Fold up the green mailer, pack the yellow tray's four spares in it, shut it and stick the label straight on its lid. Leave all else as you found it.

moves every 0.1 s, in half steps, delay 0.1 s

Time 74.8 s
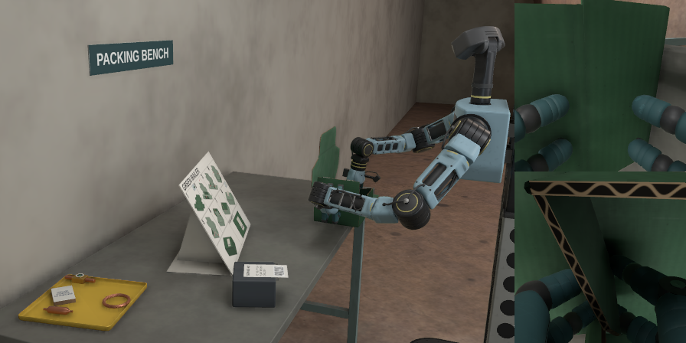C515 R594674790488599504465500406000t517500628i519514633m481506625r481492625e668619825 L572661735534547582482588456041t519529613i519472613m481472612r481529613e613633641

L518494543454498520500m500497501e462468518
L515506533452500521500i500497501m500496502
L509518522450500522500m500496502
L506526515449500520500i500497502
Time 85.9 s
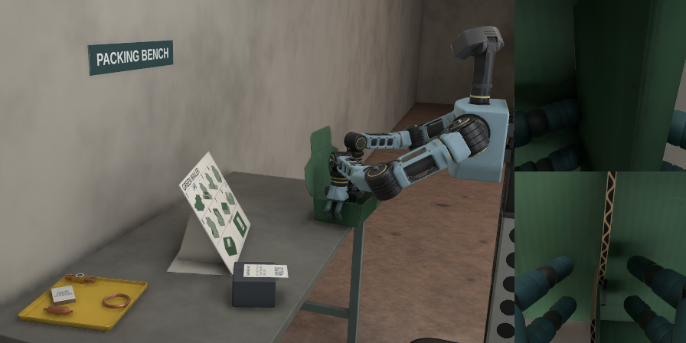C515 R595670792500600500463500407040t519472631i519528631m481528631r481472631e665617824 L573677737495599489458488410018t519516607i519482605m481480606r481515606e598620669

Lm500500499r500497498
hold
hold
Lt500497502i500497503m500502503r500503503
Li500496504
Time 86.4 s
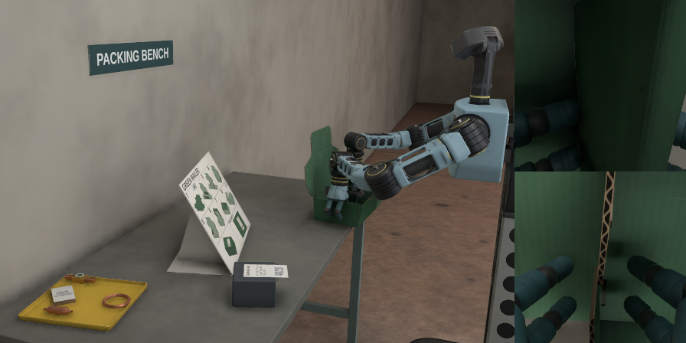C515 R595670792500600500463500407040t519472631i519528631m481528631r481472631e665617824 L572677736494599488458487410018t519516607i519482605m481480606r481515606e598620670

Lt500501502m500500503
Lt500499499i500503500m500502499r500497500
Lt500496496i500509496m500507495r500492496
Lt500493494i500512493m500510492r500489493
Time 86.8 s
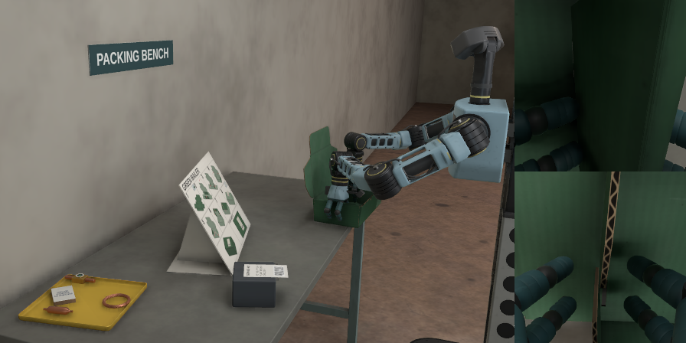C515 R595670792500600500463500407040t519472631i519528631m481528631r481472631e665617824 L573677737494599488458487410019t519515609i519480608m481481608r481516608e598620670

Lt500495496i500509495m500509494r500492495
Lt500495499i500507497m500508497r500493498
Li500505499
Lt500496499r500495499
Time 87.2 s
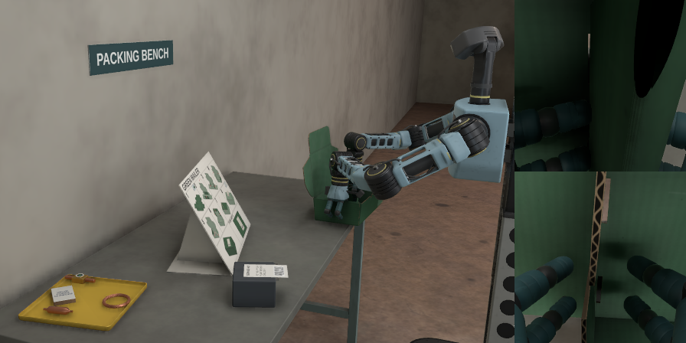C515 R595670792500600500463500407040t519472631i519528631m481528631r481472631e665617824 L572677736494599488458486410005t519510606i519488605m481488605r481509605e598620670

L502500499504500498500t500496498m500506497r500495498
L502500499511500494500
L503500501516500492500m500506496
L503498501519500490500
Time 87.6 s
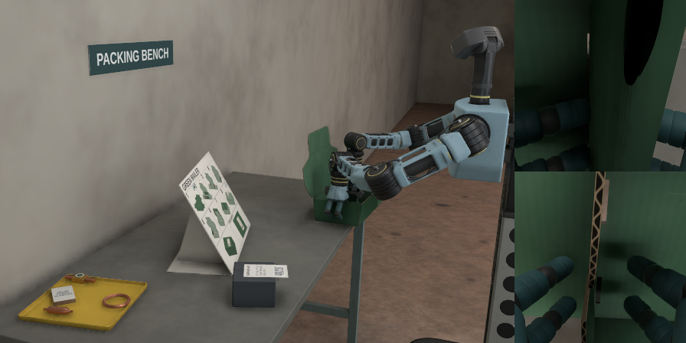C515 R595670792500600500463500407040t519472631i519528631m481528631r481472631e665617824 L573677737496599491458490410005t519509606i519488606m481488606r481508606e598620669

L502498499522500491500
L502498499520500491500i500505497
L502498499520500491500m500507495
L503498501519500492500r500496498e500502475
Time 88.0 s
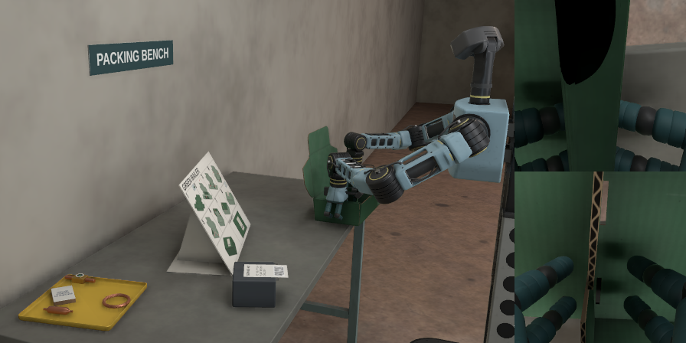C515 R595670792500600500463500407040t519472631i519528631m481528631r481472631e665617824 L573677737501600502458502409005t519509606i519488607m481488606r481508606e598621664

L500498500514500493500m500507494
L502498499509500495500r500496499
L502498499505500497500
hold
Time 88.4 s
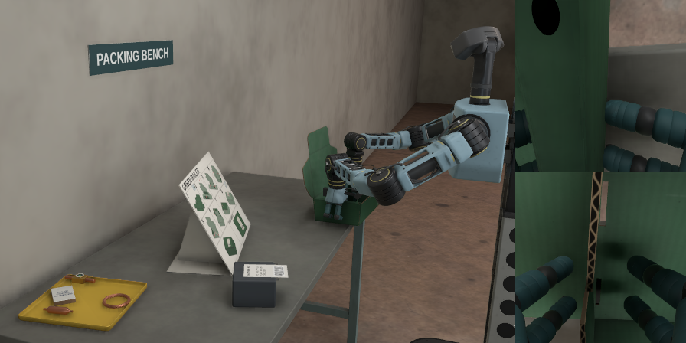C515 R595670792500600500463500407040t519472631i519528631m481528631r481472631e665618824 L573677737504600509458510410005t519508606i519488607m481487606r481508606e599621661

Lm500508493
Lr500497499
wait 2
L501504497493500504500t500499500i500504498m500506494r500498501
L501508497486500507500i500503499r500500502
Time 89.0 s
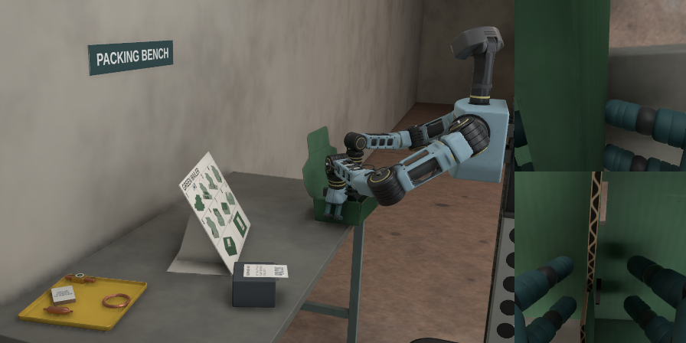C515 R595670792500600500463500407040t519472631i519528631m481528631r481472631e665618824 L573677738504599510458511410005t519508606i519488607m481487606r481508606e599621661

L501514497482500509500i500502499m500505495
L501516497484500508500t500499500r500501502
L501518497487500505500i500501499m500504496
L501522497m500503497
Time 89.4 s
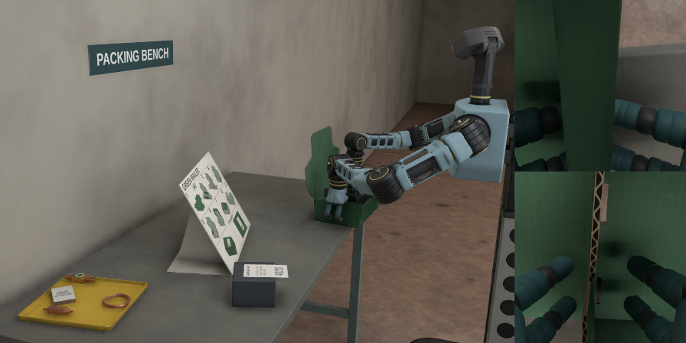C515 R595670792500600500463500407040t519472631i519528631m481528631r481472631e665618824 L573679737500600501457501410005t519509606i519488607m481488605r481509607e598621664

L502524499t500499500i500500501
L502524499498498501500t500500501m500502499
L502524499i500501499m500500502r500498497
hold
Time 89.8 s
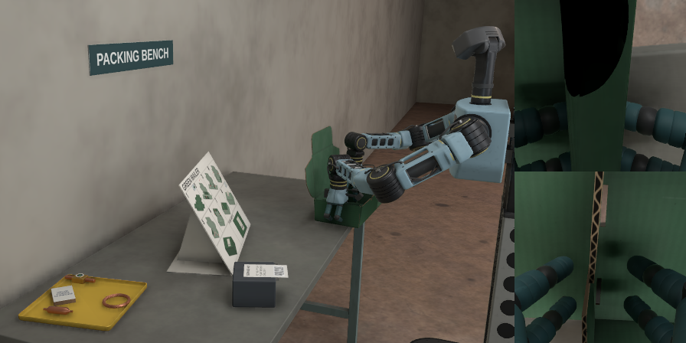C515 R595670792500600500463500407040t519472631i519528631m481528631r481472631e665618824 L573679737499600500457499410006t519509606i519487607m481488604r481510608e598621665

Lr500498498
hold
hold
L501526497
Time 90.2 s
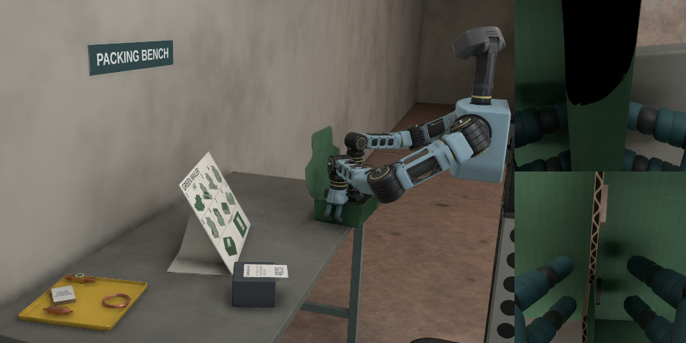C515 R595670792500600500463500407040t519472631i519528631m481528631r481472631e665618824 L573679737499600500458499409006t519510607i519487607m481487605r481510607e598621665

L502528499
L502530499
hold
hold
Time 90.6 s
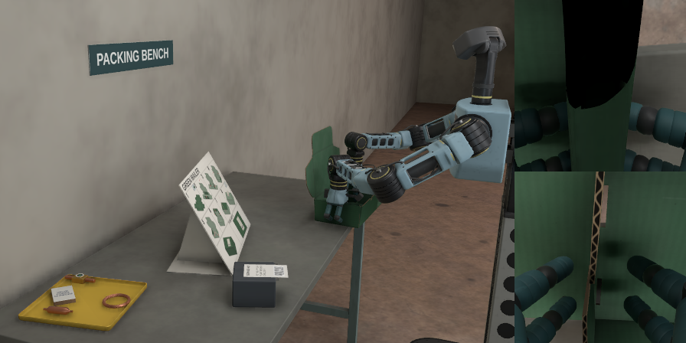C515 R595670792500600500463500407040t519472631i519528631m481528631r481472631e664618824 L573679737499600500458499409006t519510607i519487606m481487605r481510607e598621665

hold
L501532497
L501534497
hold
hold
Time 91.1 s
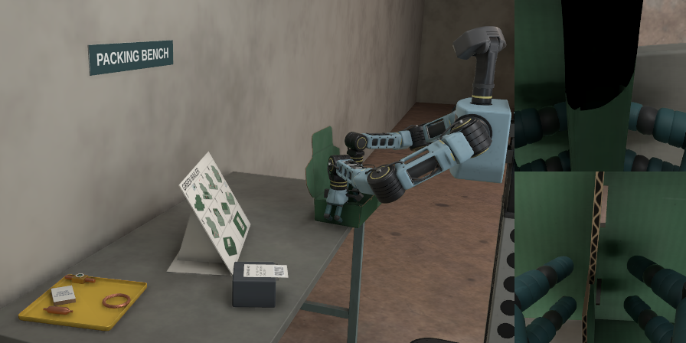C515 R595670792499600500463500407040t519472631i519528631m481528631r481472631e664618824 L573679737499600500458499409006t519510607i519487606m481487605r481509607e598621666

hold
L502532499496500500500t500497498i500506497m500505498r500494496
L501530497492500502500t500493495i500511492m500511493r500488491
L501528497490500503500t500492494i500513490m500513491r500487489
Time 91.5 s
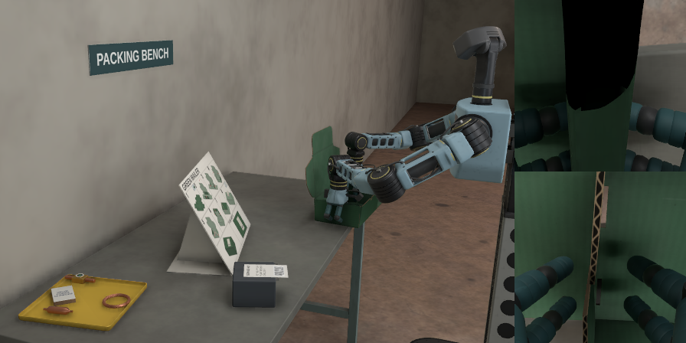C515 R595670792499600500463500407040t519472631i519528631m481528631r481472631e665618824 L573679737499600499457499409005t519509606i519488606m481488605r481509606e598621666

L501528497488498504500t500492494r500487489
hold
hold
hold
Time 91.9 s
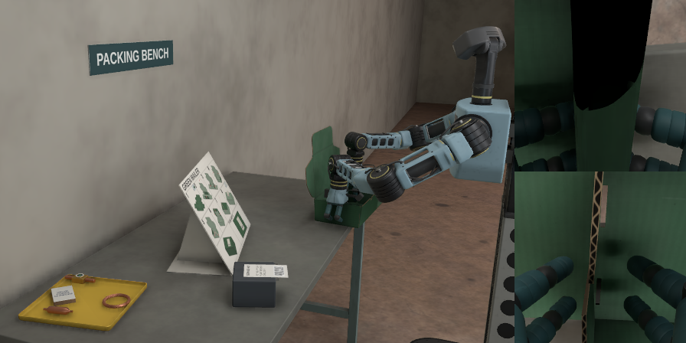C515 R595670792500600500463500407040t519472631i519528631m481528631r481472631e664618824 L573679737498600497458497409003t519508606i519489606m481488605r481507606e598621666

hold
Rt500498501i500502501m500502501r500498501
Rt500489503i500511503m500511503r500489503
Rt500478503i500524503m500525503r500476503
Rt500471500i500532499m500531500r500470500
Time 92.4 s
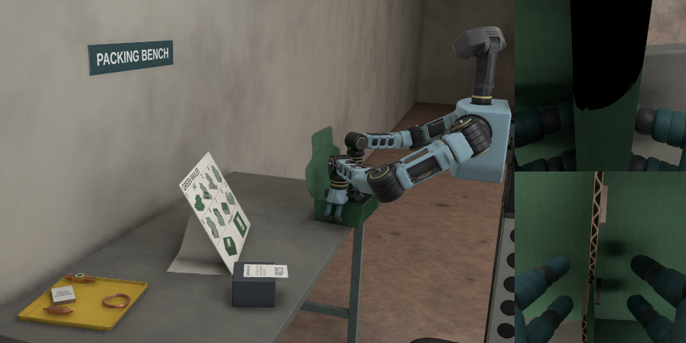C515 R595670792500600500463500407053t518465633i519534633m481534633r481466633e664618824 L573679737498600497458497409003t519508606i519489606m481488605r481507606e598621666

Rt500474497i500527497m500528497r500472497
Rt500483497r500482497
Ri500508498
hold
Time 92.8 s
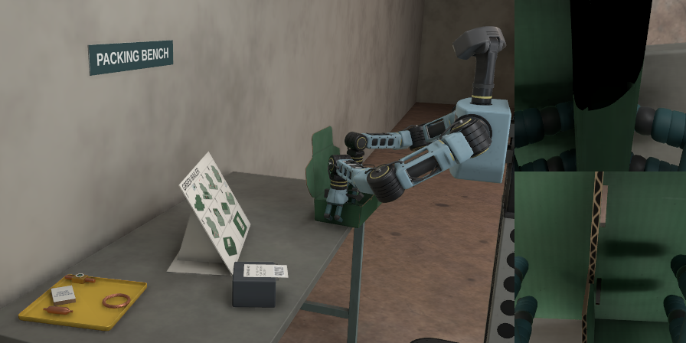C515 R595670792500600500463500407112t518435632i519564632m481564632r481436632e665618824 L573679737498600497458497409003t519508606i519489606m481488605r481507606e598621666

hold
R506456499499504498500t500512500i500489500m500488500r500512500 L503514496497502499500t500496497i500507495m500507496r500494495
R516412496497508499500 L504504495503502496500t500500501i500500501m500501500r500501500
R532382506488512504500t500510499i500489499m500489499r500511499 L506502494t500502500i500498500m500498500r500502500
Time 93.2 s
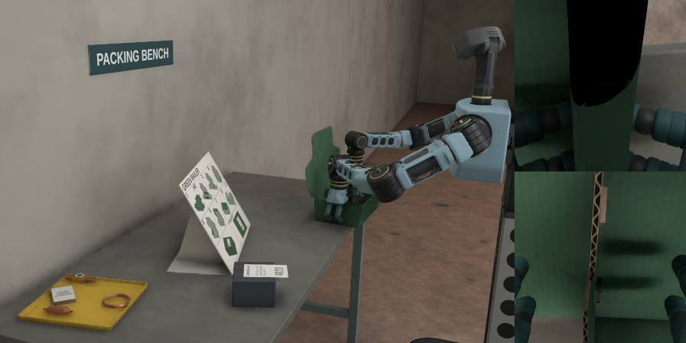C515 R596667792500600500462500408103t518441632i519560632m481560632r481440632e665617824 L573679737498600498457497410004t519508606i519488606m481488606r481508607e598621666

R549384520479514511500t500510499i500490499m500490499r500510499e562462553 L506502494t500504500i500496500m500496500r500504500
R568418548458512522500t500511499i500490500m500489498r500511499 Lt500511500i500490500m500490501r500512500
R586456572438510533500t500512493i500488494m500488492r500512493 Lt500522508i500475511m500474513r500524508
R597488589426508539500t500514486i500488488m500485486r500514487 Lt500527519i500467523m500470524r500532523
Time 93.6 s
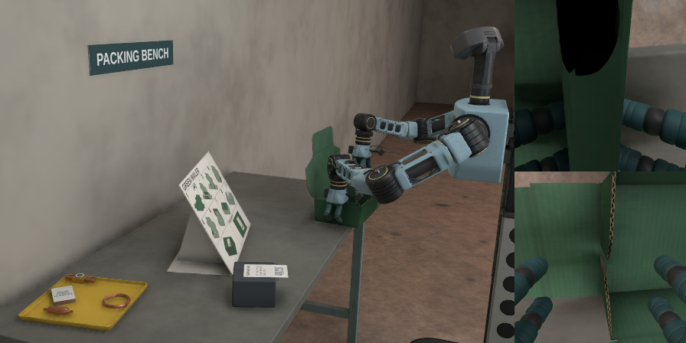C515 R603651796492599486456484412077t518454630i519548631m481546630r481453631e673612832 L573679737499600499457499410019t519517607i519481608m481481607r481516607e598621665

R600504594421508544500t500515483i500483482m500485484r500516483 Lt500525521i500476521m500479520r500523521
R599520588421508546500t500506499i500491499m500492499r500509499 Lt500515514m500488512
R594538584421510546500t500500498i500497495m500497495r500503495 L504516500i500485507m500484507r500508505
R590556584421514546500t500502498i500498498m500497498r500502498 L504516503t500503502i500483505m500484505
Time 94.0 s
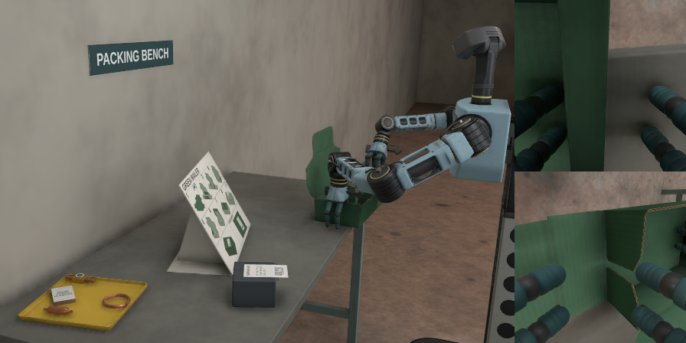C515 R619652807472579446463439430048t519468619i519532620m481532619r481468620e707600840 L573677736500600501457500410064t519545630i519465628m481463628r481543629e598620664

R585568584423516547500t500511493i500486493m500486493r500514493 L506510506i500481504m500482504
R577578577430516544500t500501498i500499498m500500499r500500499e516554487 L506504511i500479502m500481502
R569584567438514542500t500504498i500492496m500491495r500508496e510618472 L507500512490502503500i500481499m500482499
R557600547453510531500t500497500i500505500m500505500r500495500e504658452 L505494513i500486498m500486498
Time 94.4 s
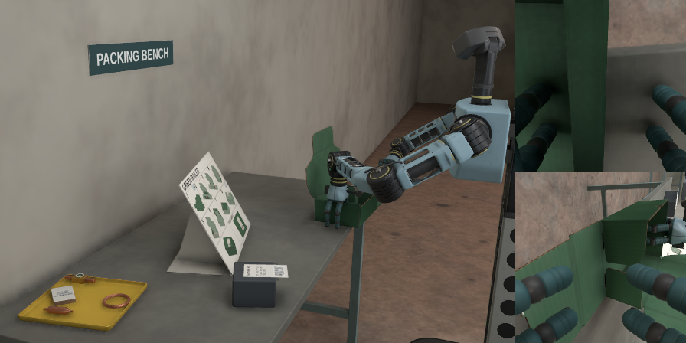C515 R631662819453542422478409465037t519473614i519526616m481525615r481474615e716593839 L573676737500600501457501410081t519547631i519450633m481454633r481547631e598620664

R541620526472506519500t500503498i500497498m500497498r500503498e487670437 L502490512489500506500i500502498
R524638503t500498499i500504498m500505500r500496499e462662427 L498488510493500504500i500508499m500495498
R508646489495502503500 L497490508i500509499m500505499
R489622465497500499500r500497499 L498494505m500510500
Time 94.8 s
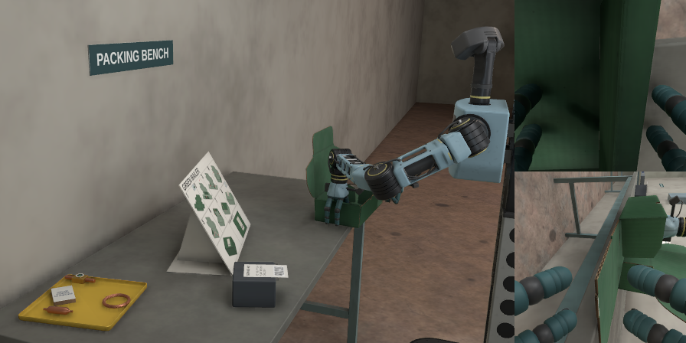C515 R638680825446523419488403481037t519473613i519527614m481526613r481474614e715618832 L573674739498600496457496410082t519547631i519449631m481442631r481547631e597619668

R467582443 Li500503500m500509500
R462540441 L501498502m500506500
R473516458
hold
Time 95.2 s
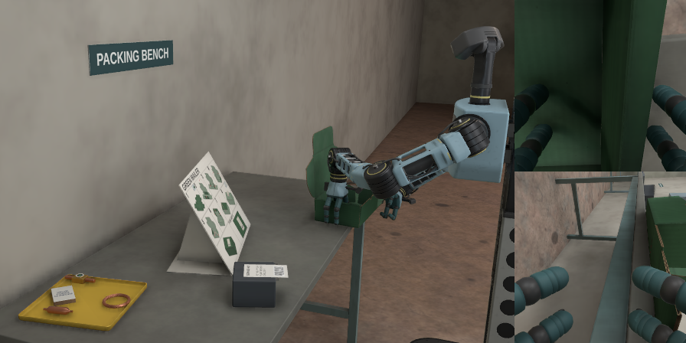C515 R633693818446522419488402482041t519472613i519529613m481528613r481472613e706631824 L573674740498600496457495410078t519547631i519453631m481452631r481547631e597619669

L502500499
L499504498
L499506498
L501510497
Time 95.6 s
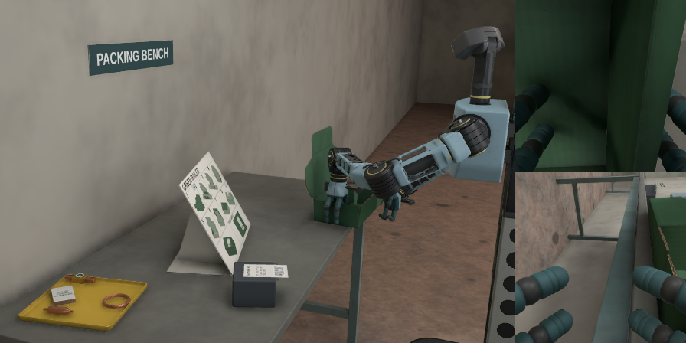C515 R632694817446522419487402482041t519472613i519529613m481528613r481472613e706632823 L573674740498600496457495410078t519547631i519453631m481452631r481547631e597619669

L501514497
L501518497
Rm500501499 L501520497
L503520496
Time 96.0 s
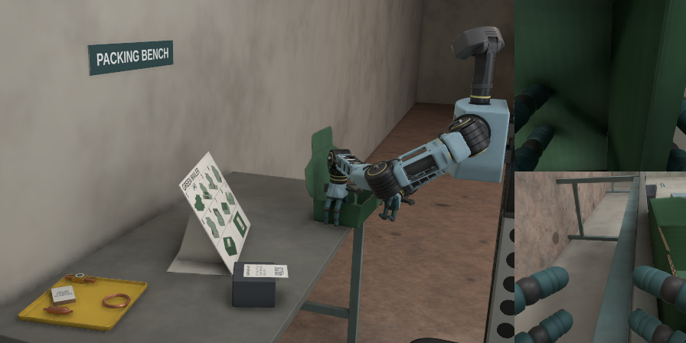C515 R633694817446522419487403482041t519472613i519529613m481528613r481472613e706632823 L573676740498600496457496410078t519547631i519453631m481453631r481547631e598619669

L503520496
Rm500501500
Li500499501
hold
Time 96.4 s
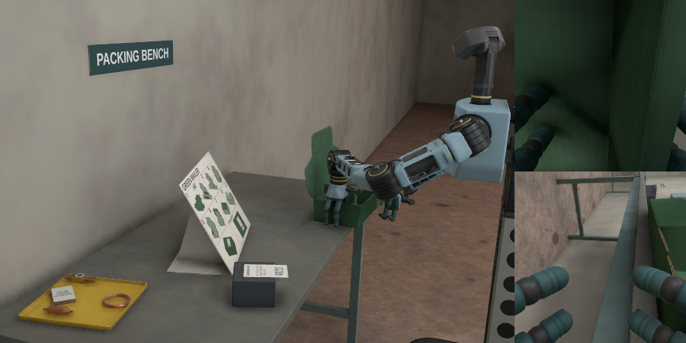C515 R633694816446522419487403482041t519472613i519529613m481528612r481472613e706632823 L573676740499600499457498410077t519547631i519454630m481453631r481547631e598620669

hold
Li500498501
hold
hold
R497500499 Lm500500501
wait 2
Li500497501
Rm500501501
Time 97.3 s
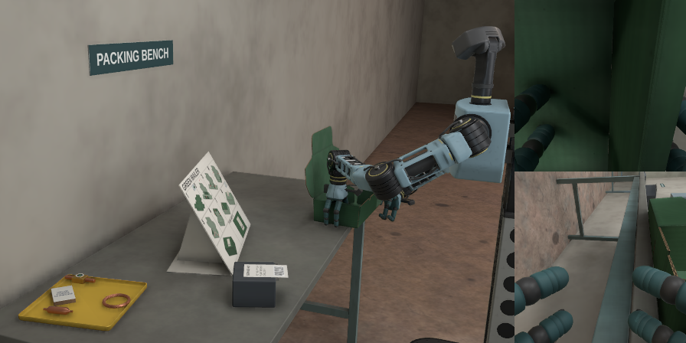C515 R632694816446522419487403482041t519472613i519529613m481529613r481472613e706632823 L573676740499600499457499410077t519547631i519454631m481453631r481547631e598620669

Li500497502m500499501
R500498500
R498482496 Li500496501
R495454491 Li500496501
R492428484502498499500
R491410482502494499500
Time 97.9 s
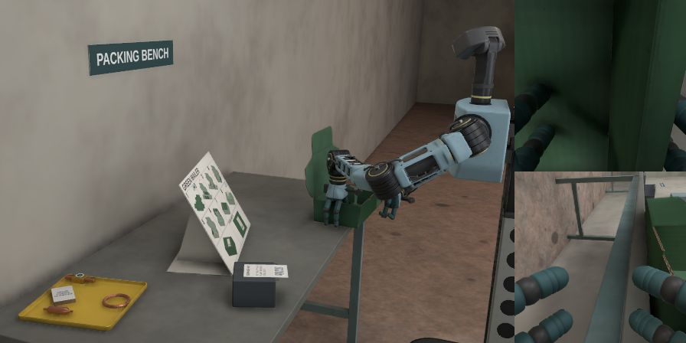C515 R632690816446523419487403481041t519472613i519529613m481529613r481472613e708631824 L573676740499600499457499410077t519547631i519454632m481453632r481547631e598620669

R490398476502486499500 Lm500499500
R489390470505478497500
R483392459509474495500 Li500495500
R477404451512472493500
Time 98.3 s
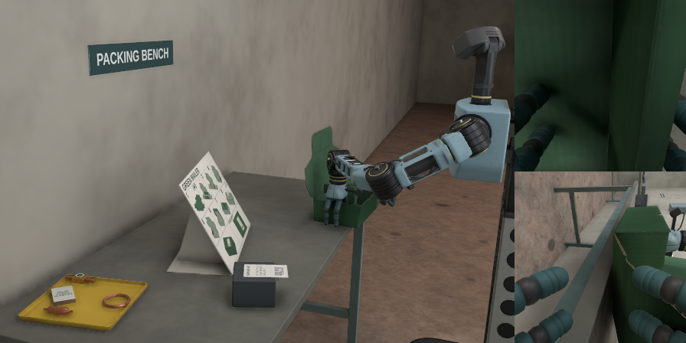C515 R630674812452525416488403478041t519472613i519529613m481529613r481472613e715622829 L573676740500600499457499410077t519547631i519454632m481453631r481547631e598620669

R454428447512478493500
R426454449512486493500
R396476453512496496500
R380490457510504497500
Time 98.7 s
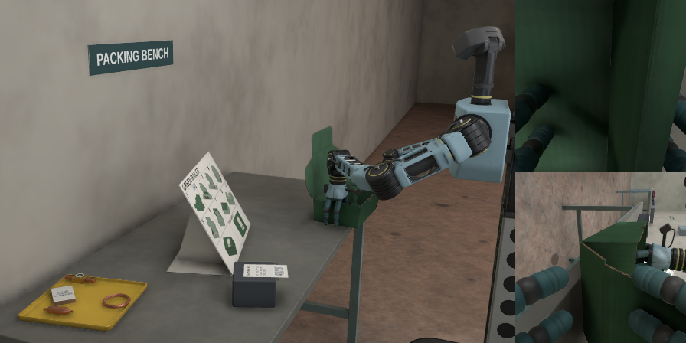C515 R623664804463533413487405470041t519472613i519529613m481529613r481472613e713617832 L573676740499600499457499410078t519547631i519453631m481453631r481547631e598620669

R383494458510508497500
R394494458513510495500m500501500 Li500495500
R417486454519508492500
R439480449527506488500
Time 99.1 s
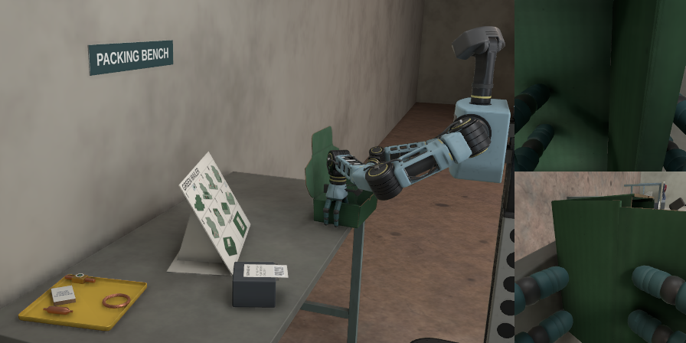C515 R605663798461538416484408465041t519472613i519529613m481528613r481472613e701624830 L573676740499600499456499410078t519547631i519453631m481453631r481547631e598620669

R458476445535502484500
R469480446540502481500
R476488454543502479500
R482502462547500477500m500503502 Li500494500m500500499
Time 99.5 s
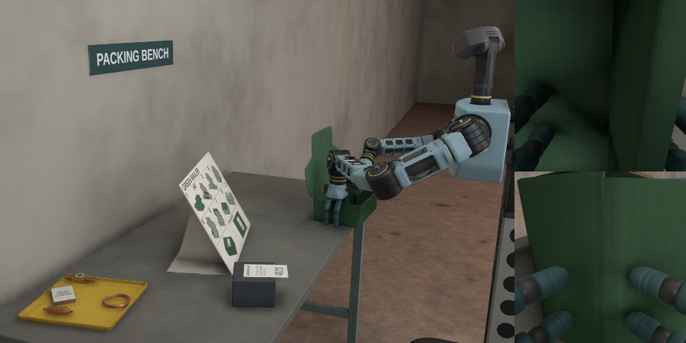C515 R598660790464556425476417450039t519472613i519527612m481527611r481472613e695622831 L573676740499600499457499410077t519547631i519454631m481453631r481547631e598620669

R487514475549500477500i500503502m500504502
R493522486550500476500
R495528491550500476500m500503502
R497532495550500476500 Lm500500501
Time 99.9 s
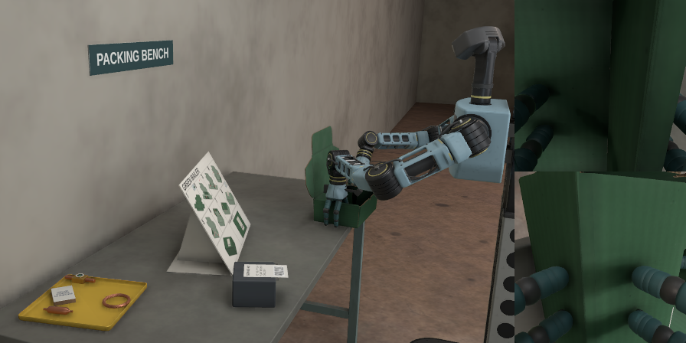C515 R596662786472577443467436431041t519472613i519529613m481528613r481472613e688619832 L573676740500600499457499410078t519547631i519453631m481452630r481547631e598620669

R499534494550500476500
R500534496550500476500 Li500494501
R500538496550500476500t500499500e434496478
R499542498550500476500 Lm500501501
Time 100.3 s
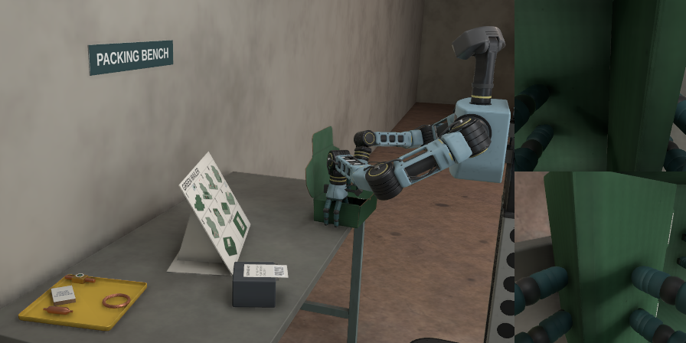C515 R596666786483592465460461417040t519472613i519528612m481530614r481471613e679618831 L573676740499600499457498410078t519547631i519453631m481452631r481547631e598620669

R499542498550500476500
R502538499550500476500m500501500
R502530499541500479500
R503520501527500486500i500501501
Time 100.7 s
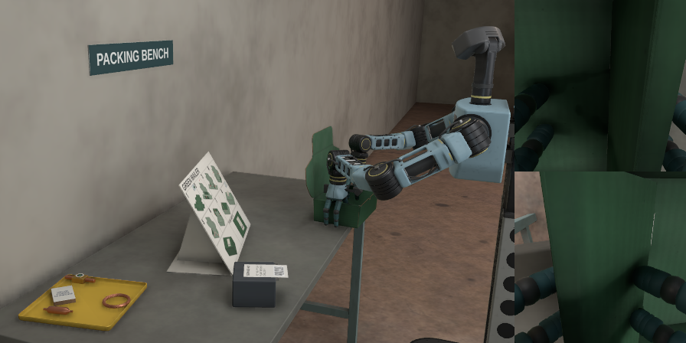C515 R596672787495599491457490410041t519471613i519529613m481530614r481471613e669618826 L573676740499600499457499410078t519547631i519453631m481452631r481547631e598620669

Rm500500499
hold
hold
R502506499501500497500 Lm500502500
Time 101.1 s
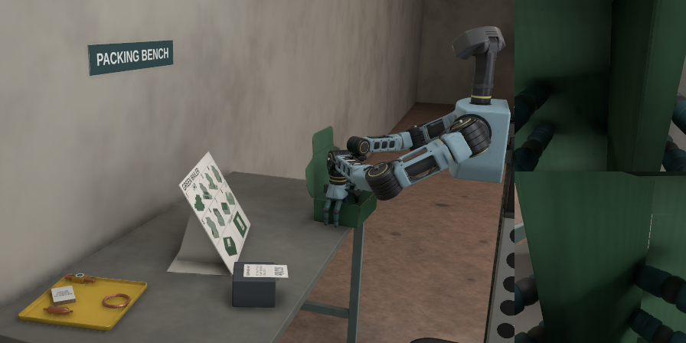C515 R596673787499600499456499410042t519471613i519530614m481529613r481471613e664618824 L573676740499600499457499410078t519547631i519453631m481452631r481547631e598620669

R502506499
hold
hold
R503506501t500505498i500493497m500493497r500507497
R504506503501500497500t500509496i500486494m500487494r500514494
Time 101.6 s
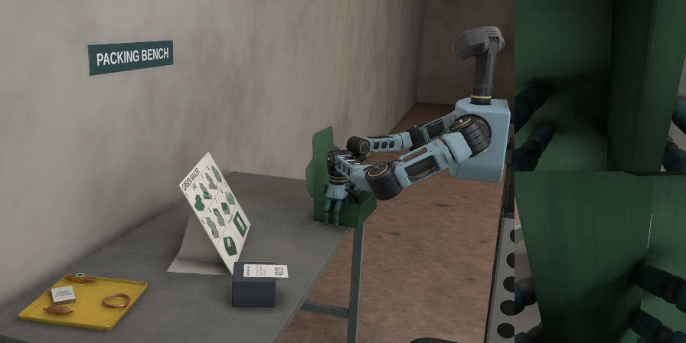C515 R596673787499600500456499410042t519471613i519530614m481529613r481471613e664618823 L573676740500600499457499410078t519547631i519453631m481452631r481547631e598620669

R505508504503500496500t500512495i500482492m500483492r500518492
R505506504506500494500i500487494m500487494r500515493 Li500495500
R504504503511498494500t500512492i500488492m500488493r500517489
R504502503514498493500t500512492i500491494m500490495r500516489
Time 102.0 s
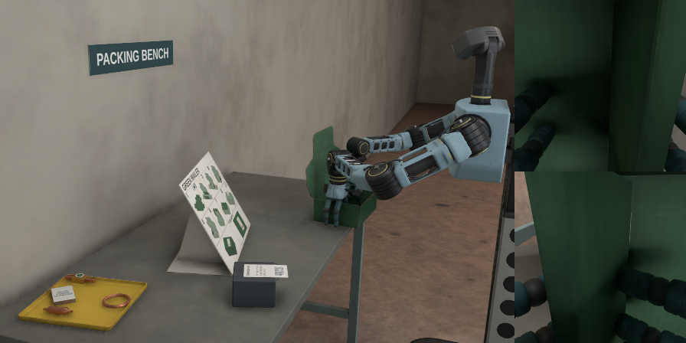C515 R597674788500600501456501410021t519479610i519516608m481516607r481479610e664618823 L573676741500600499456499410077t519547631i519454631m481454631r481547631e598620669

R505502504514498493500t500511493 Li500493500
R506502506513500491500t500510494 Li500493501m500501501
R506504508511500492500i500492496
R506504508
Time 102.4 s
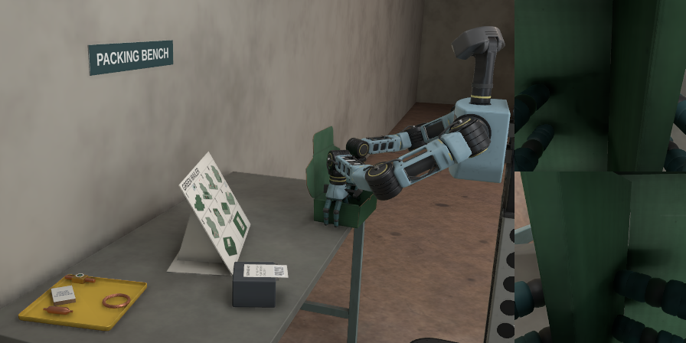C515 R597674789503600508457508410018t519481609i519515607m481515607r481481609e662617822 L573676740499600499456499410078t519547631i519453631m481453631r481547631e598620669

R506504508501500497500
R506504508492500502500
R506504508485500506500
R506504506481500508500 Lm500504500
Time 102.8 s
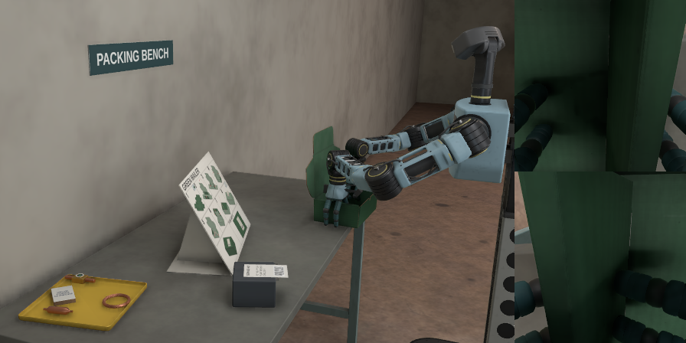C515 R598674789503600508457509410018t519482609i519515607m481515606r481482610e662617823 L573676740500600499457499410079t519547631i519452631m481451631r481547631e598620669

R506504506481500508500 Li500496500
R506504506481500508500
R506504506481500508500 Lm500504500
R505502504483500507500
